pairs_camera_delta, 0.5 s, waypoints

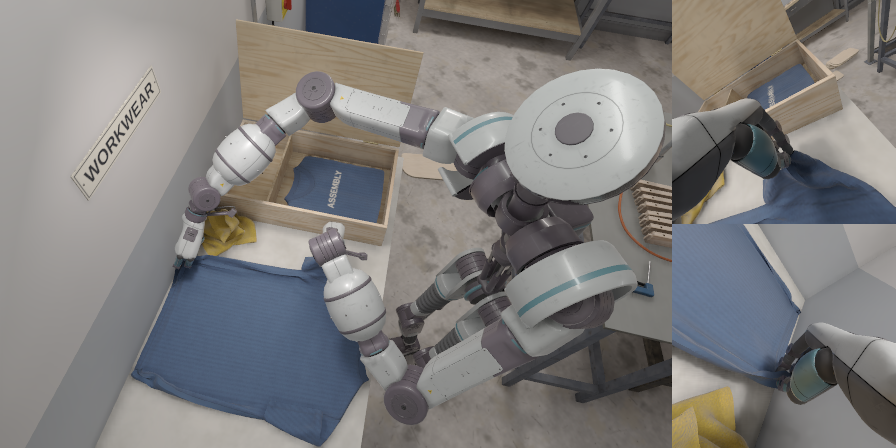R -489 109 1357, -42 44 80, -19 82 -55, 0, tips 23 54 150, 33 71 154, 7 67 152. L -7 90 1344, -6 55 83, -4 83 -55, 0, tips 21 -53 151, 32 -68 154, 7 -65 152. Base. Camera 2146, 6 -54 -84

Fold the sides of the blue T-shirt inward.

R: position x=-3 y=+11 z=-8 thumb thumb_x=+3 thumb_y=+24 thumb_z=-11 index index_x=-3 index_y=-21 index_z=-9 middle middle_x=+0 middle_y=-6 middle_z=-3 | L: position x=-9 y=+23 z=-46 rotation rx=+0.2 ry=+1.5 rz=+2.0 thumb thumb_x=+5 thumb_y=-27 thumb_z=-13 index index_x=-3 index_y=+20 index_z=-9 middle middle_x=+0 middle_y=+6 middle_z=-3 | base forward=+0 left=+0 turn_left=+0.0
